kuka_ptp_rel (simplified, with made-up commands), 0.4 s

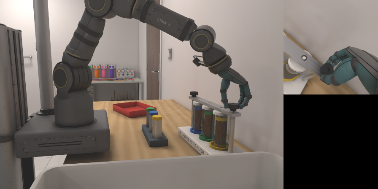R joints 41 24 15 94 13 29 -32, 535 -207 189, -2 -1 -100, 99 -12 -2, 27, tips 13 19 104, 20 59 105, 5 59 105. Torso joints 582. Base. Camera 144 -812 328, 18 97 -16, 98 -19 0

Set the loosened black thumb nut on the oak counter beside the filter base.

PTP_REL {A1 6.83, A2 4.71, A3 7.41, A4 -5.08, A5 0.87, A6 7.42, A7 -13.56}
GRIP(12.1)
